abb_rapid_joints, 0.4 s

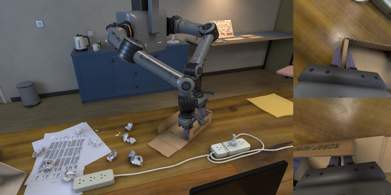R joints 87 24 -121 67 -52 17 -49, 580 -191 23, -2 18 -98, 10 -98 -18, 14. L joints 89 -3 -127 80 -54 -23 1, 551 -7 28, 47 5 -88, 10 -99 0, 13. Torso joints 393. Base. Camera 1053 -816 624, -71 54 -45, 63 78 -4
T_ROB_R: MoveAbsJ [87.0,24.5,-120.6,66.8,-52.4,17.2,-48.8], vmax, fine, tool0;
T_ROB_R: g_MoveTo 14.0;
T_ROB_L: MoveAbsJ [89.5,-2.9,-126.8,79.9,-54.0,-22.7,0.7], vmax, fine, tool0;
T_ROB_L: g_MoveTo 13.2;
Set_torso [392.5];
Set_base [0.0,0.0,0.0];

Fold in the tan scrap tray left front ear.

T_ROB_R: MoveAbsJ [89.1,31.5,-119.0,80.0,-53.5,11.5,-45.3], vmax, fine, tool0;
T_ROB_R: g_MoveTo 14.1;
T_ROB_L: MoveAbsJ [88.7,-3.3,-127.3,79.3,-53.8,-23.3,0.9], vmax, fine, tool0;
T_ROB_L: g_MoveTo 0.0;
